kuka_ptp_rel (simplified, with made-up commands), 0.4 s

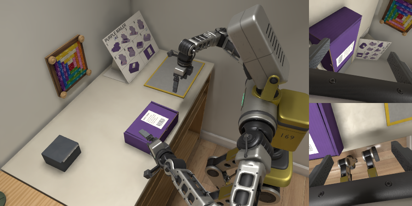R joints 92 45 -77 114 -87 101 77, 407 -166 187, 9 -1 -100, -15 -99 -1, 110. L joints 50 89 -68 133 45 -11 -46, 433 213 154, 72 -58 -38, 41 -9 91, 110. Torso joints 361. Base. Camera 178 819 1010, 25 -68 -69, -94 -34 0

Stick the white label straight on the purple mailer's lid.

R: PTP_REL {A1 -0.03, A2 -0.03, A3 0.08, A4 -0.14, A5 -0.03, A6 0.08, A7 -0.11}
L: PTP_REL {A1 2.82, A2 1.88, A3 1.06, A4 -4.45, A5 44.03, A6 -1.51, A7 -40.91}
